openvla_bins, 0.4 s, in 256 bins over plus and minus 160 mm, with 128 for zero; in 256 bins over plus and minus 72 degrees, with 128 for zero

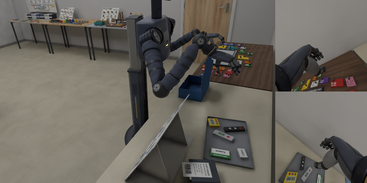R 463 -95 1080, 30 88 38, 89 -11 -44, 65, tips 15 7 124, 21 86 125, 4 87 125, -12 88 122, -28 90 109. L 674 -382 1724, 62 76 17, -70 45 56, 30, tips 15 -24 124, 21 -69 125, 4 -69 125, -12 -70 122, -27 -72 109. Base. Camera 1543, -6 -88 -48

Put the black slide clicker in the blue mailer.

128 128 128 128 128 128 171 128 128 128 128 128 128 128 128 128 128 128 128 128 128 128 128 128 128 128 128 128 80 128 128 128 128 128 128 128 128 128 128 128 128 128 128 128 128 128 148
